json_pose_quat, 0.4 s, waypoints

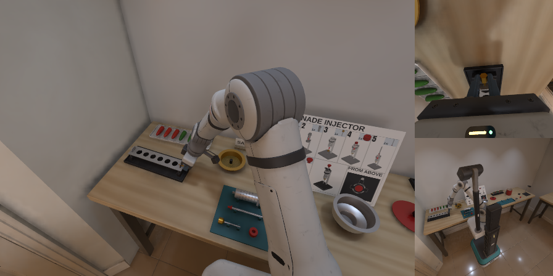R 469 393 56, 3 34 -94, -99 10 0, 17. Base. Head 16 43. Camera 3 172 693, 70 20 -68, 27 -96 0
{"arm": {"position": [0.469, 0.393, 0.056], "rotation": [0.129, -0.659, 0.732, 0.117], "gripper": 0.017}, "base": [0.000, 0.000, 0.000], "head": [0.274, 0.750]}

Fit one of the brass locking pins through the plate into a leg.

{"arm": {"position": [0.469, 0.396, 0.056], "gripper": 0.000}}
